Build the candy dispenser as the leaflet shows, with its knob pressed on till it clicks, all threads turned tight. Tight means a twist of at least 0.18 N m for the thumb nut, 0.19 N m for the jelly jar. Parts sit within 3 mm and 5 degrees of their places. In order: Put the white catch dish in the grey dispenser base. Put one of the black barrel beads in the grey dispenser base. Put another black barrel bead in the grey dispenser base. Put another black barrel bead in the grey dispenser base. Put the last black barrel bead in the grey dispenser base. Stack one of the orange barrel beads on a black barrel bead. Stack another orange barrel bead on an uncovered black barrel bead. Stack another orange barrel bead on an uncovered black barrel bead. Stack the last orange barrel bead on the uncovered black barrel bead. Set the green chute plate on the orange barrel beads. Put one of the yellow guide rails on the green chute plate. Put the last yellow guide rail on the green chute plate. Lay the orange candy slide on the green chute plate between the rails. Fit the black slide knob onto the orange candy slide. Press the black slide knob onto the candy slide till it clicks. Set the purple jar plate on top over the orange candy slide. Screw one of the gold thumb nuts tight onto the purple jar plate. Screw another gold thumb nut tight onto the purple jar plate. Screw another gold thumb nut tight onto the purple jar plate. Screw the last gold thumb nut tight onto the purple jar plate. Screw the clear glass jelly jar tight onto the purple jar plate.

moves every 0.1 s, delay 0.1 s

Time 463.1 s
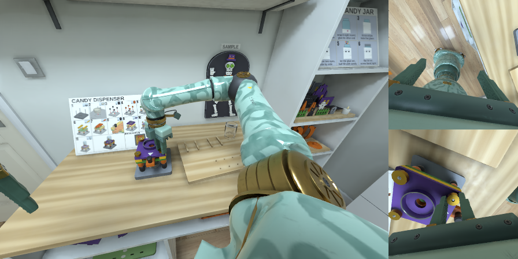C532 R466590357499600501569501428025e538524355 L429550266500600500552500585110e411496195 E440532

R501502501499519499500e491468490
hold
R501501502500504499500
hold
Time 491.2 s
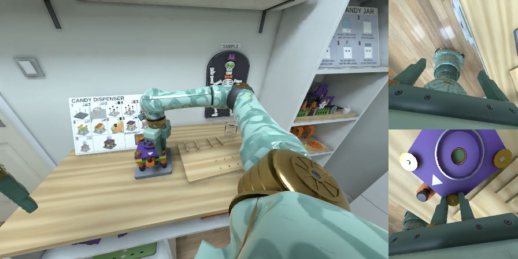C532 R466591357500600501538499592023e538533357 L429550265500600500552500585110e411496195 E440532

hold
R500501501500516500500
R501501501500530500500
R501501501500524500500
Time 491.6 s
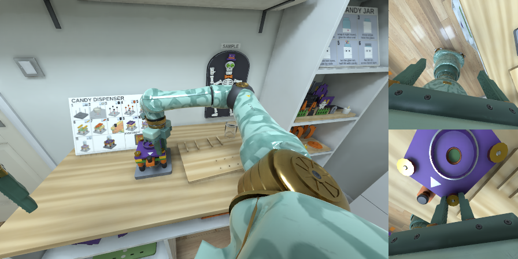C532 R466591357500600501557499582023e538533356 L429550265500600500552500585110e411496195 E440532

R501501501500510500500
hold
hold
R501501501500523499500
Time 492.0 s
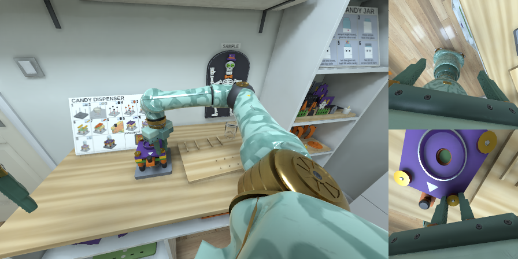C532 R466591357500600501564499577023e538533356 L429550265500600500552500585110e411496195 E440532

R501501501500542499500
R501501501500534500500
R501501501500514500500
R501501501500504500500
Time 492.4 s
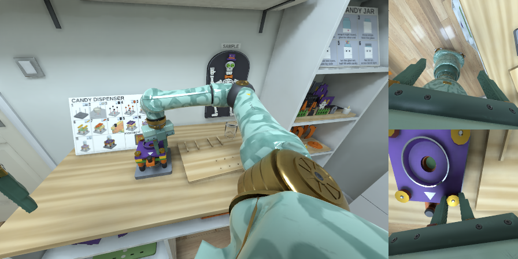C532 R466591357500600500588500547024e538532356 L429550265500600500552500585110e411496195 E440532

hold
R501501501500502500510
R501501501500501500508
hold
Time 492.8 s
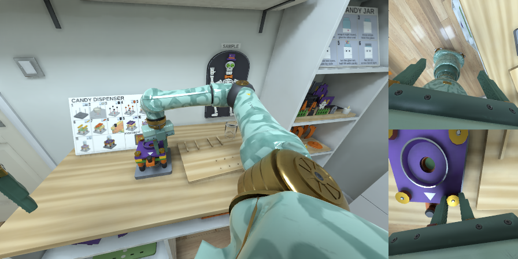C532 R467592357500600500589500546031e538532356 L429550265500600500552500585110e411495195 E440532

hold
R501497500e500495499 Le500500499
R503486501
R507474504500498500540
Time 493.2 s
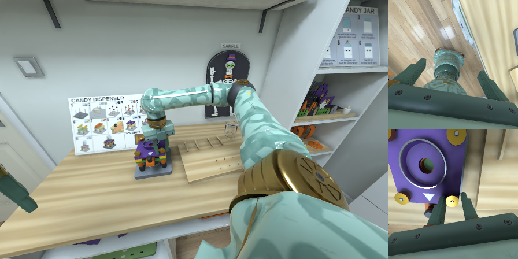C532 R467589357500600500589500546032e539530356 L429550265500600500552500585110e412495195 E440532

R519472513500493500540
R533478522500488500540
R541490528500485500517
R544498530501484500500
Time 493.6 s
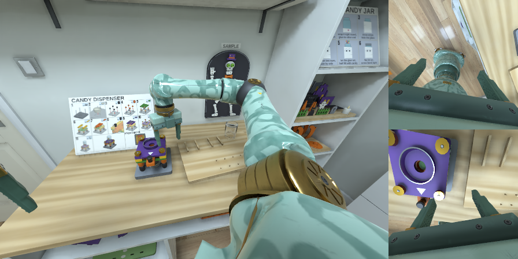C532 R479581365500600500581500558084e549532354 L429550265500600500552500585110e411495195 E440532

R545502530501484500500
R545502529500483500500
R546502530500483500500
R545502530501484500500
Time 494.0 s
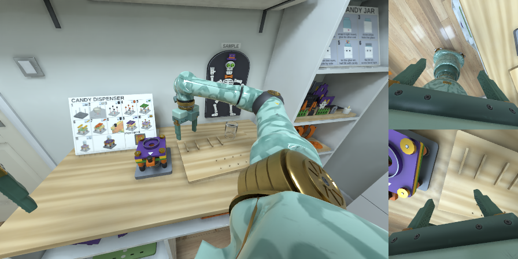C532 R497582377500600500566501575084e563540351 L429550265500600500552500585110e411495195 E440532

R546503530501484499500
R545502530501484499500
R546502531500483499500
R545502531501484500500e512512491
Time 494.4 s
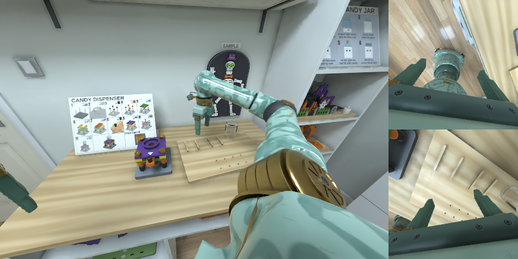C532 R516583389500600500547500589084e572545347 L429550265500600500552500585110e411495195 E440532

R546503531501484500500e510513493
R546502530501484500500
R546502531501483499500
R546502531501483499500
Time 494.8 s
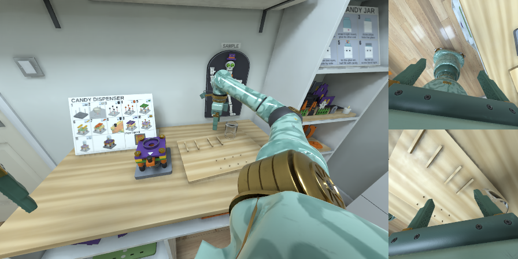C532 R535584401499600500525501597084e575549344 L429550265500600500552500585110e411495195 E440532

R545501531501484499500
R544501530501485500500
R537501525502487500500
R528501518502490499500
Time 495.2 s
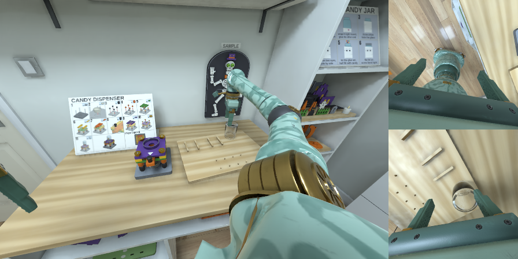C532 R552585412499600499504501600084e573548345 L429550265500600500552500585110e411495195 E440532

R515500510501494499500
R506499504501498499500
R501499501
hold
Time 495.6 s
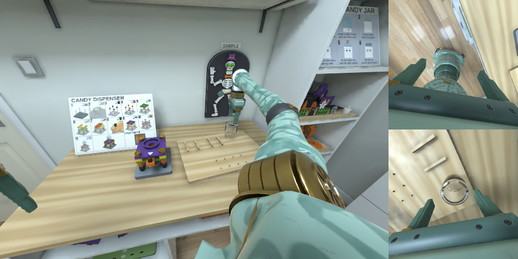C532 R557585414500600500498500600084e572547346 L429550265500600500552500585110e411495195 E440532

hold
hold
R501511502500499499500
R502522503500498499500
R502528502
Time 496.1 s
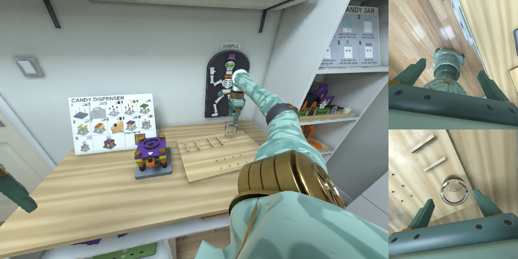C532 R557590415501600500497500600084e572547346 L429550265500600500552500585110e411495195 E440532

R501527500
R501523500
R500518500
R500510500
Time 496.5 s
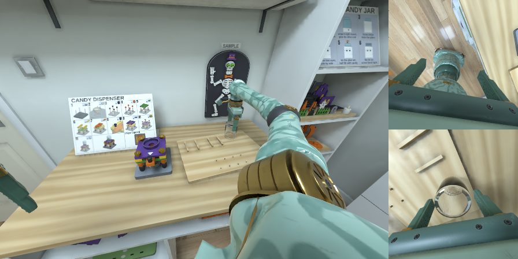C532 R557599415501600500497500600084e573549345 L429550265500600500552500585110e411495195 E440532

hold
hold
R500499499500500500480
hold
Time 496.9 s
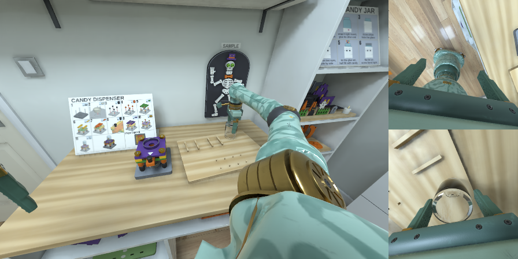C532 R557601416501600500497500600084e573549345 L429550265500600500552500585110e411495195 E440532

hold
hold
R500497499
R499484499500499500500
R494471497500497500500
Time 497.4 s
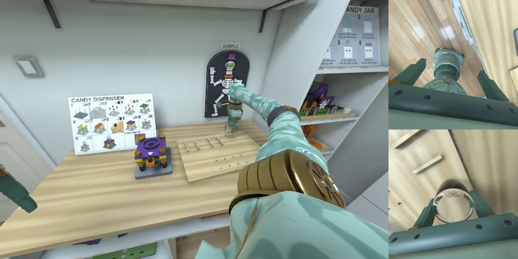C532 R557600415501600500497500600069e573549345 L429550265500600500552500585110e411495195 E440532

R478470489500492500500
R463476482500486500500e499502499
R455483478500482500500
R453486477499481500500
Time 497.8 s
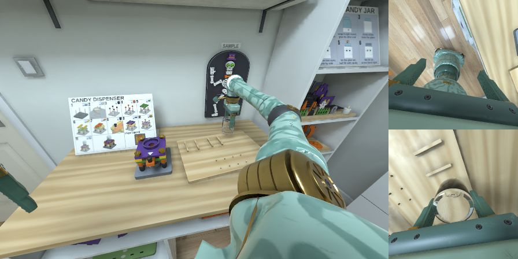C532 R546589411501600501482499598069e573549345 L429550265500600500552500585110e411495195 E440532

R452488476499480500500
R451487476499480501500
R452488476499480501500
R452488476499480500500
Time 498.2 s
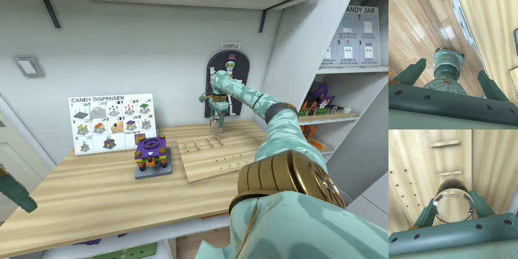C532 R527584402501600501456500590069e570545348 L429550265500600500552500585110e411495195 E440532

R452488476499480500500
R451487476499481501500
R451487476500481501500
R452488476500481500500e475480507
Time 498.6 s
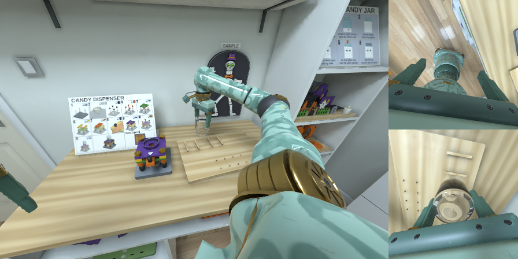C532 R506579393501600500433500574069e561538351 L429550265500600500552500585110e411495195 E440532

R452488477500481500500e471478507
R452487477499480501500e469477506
R453488477499480501500
R453487477500481501500
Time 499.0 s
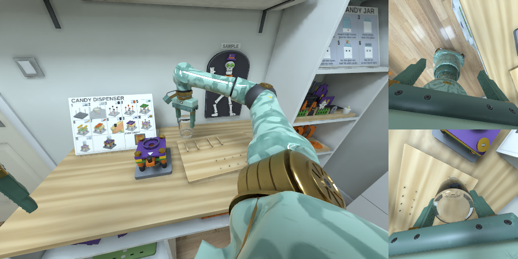C532 R486574384501600500415500552069e549530354 L429550265500600500552500585110e412495195 E440532

R452487477500481501500
R452487477500481501500
R452488477500481500500
R455489477500482500500
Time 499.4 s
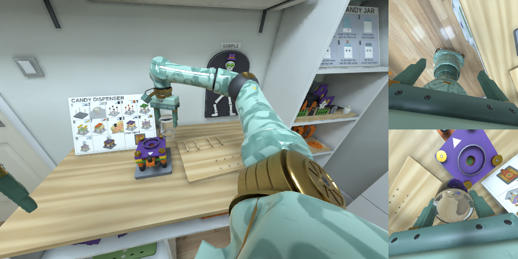C532 R466569375500600501404500527069e532523354 L429550265500600500552500585110e411495195 E440532

R465497482500485501500
R477506488500490501500
R489507495
hold
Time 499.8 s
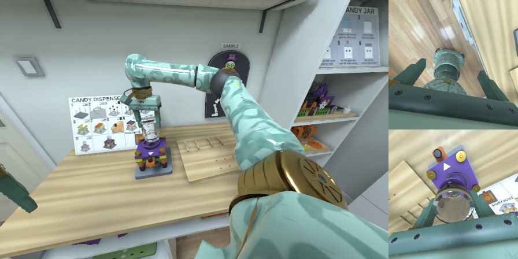C532 R453569369500600501400500508069e522523354 L429550265500600500552500585110e412495195 E440532

hold
hold
hold
R500505501
